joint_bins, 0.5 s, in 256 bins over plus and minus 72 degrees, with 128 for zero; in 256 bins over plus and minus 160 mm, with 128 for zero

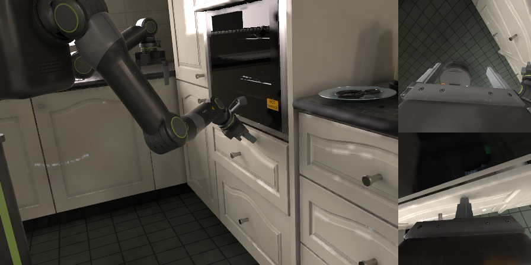R joints 11 24 82 -9 -57 65, 583 -484 722, 58 -46 -67, -75 -62 -23, 0. L joints 66 -22 54 -3 -116 32, 592 -91 936, 0 0 -100, 0 -100 0, 110. Torso joints 675. Camera -585 -838 1109, 87 42 -27, 41 -91 -9

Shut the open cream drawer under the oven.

131 130 122 130 131 127 0 128 128 128 128 128 128 255 128
